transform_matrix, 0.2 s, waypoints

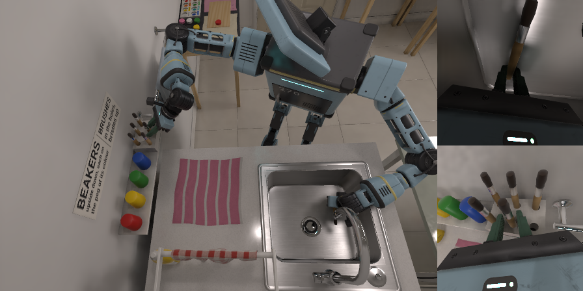R 563 -490 1140, 59 -57 -57, -69 -72 0, 27. L 394 324 756, -25 -8 -96, 33 -94 -1, 15. Base. Camera 837 79 1975, -35 -29 -89, -46 88 -11
right matrix: 0.408 -0.695 0.593 0.563 -0.398 -0.719 -0.569 -0.490 0.822 -0.004 -0.570 1.140; gripper: 0.027
left matrix: 0.909 0.330 -0.254 0.394 0.320 -0.944 -0.080 0.324 -0.266 -0.008 -0.964 0.756; gripper: 0.015
base: 0.000 0.000 0.000

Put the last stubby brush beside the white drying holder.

right matrix: 0.407 -0.694 0.594 0.550 -0.398 -0.720 -0.569 -0.477 0.822 -0.005 -0.569 1.148
left matrix: 0.924 0.309 -0.225 0.399 0.299 -0.951 -0.078 0.315 -0.238 0.005 -0.971 0.778; gripper: 0.010
